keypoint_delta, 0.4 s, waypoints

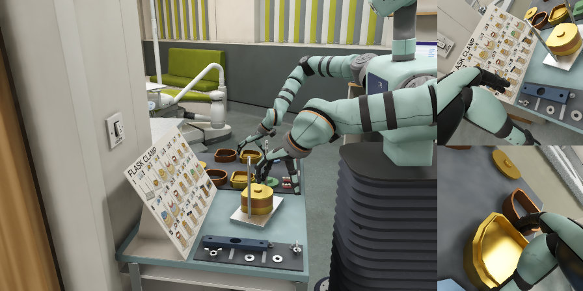R 131 603 1478, 0 100 0, -98 0 19, 81, tips 12 -22 97, 18 101 97, 4 101 99. L 127 377 730, 0 100 0, 71 0 -70, 81, tips 13 10 103, 18 -89 104, 3 -90 105. Base. Camera 1396, -1 35 94, 100 4 0

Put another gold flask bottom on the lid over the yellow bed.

R500503500500501501500501501t500504502i500497503m500496503 L500500500500500500500500500 B500500500
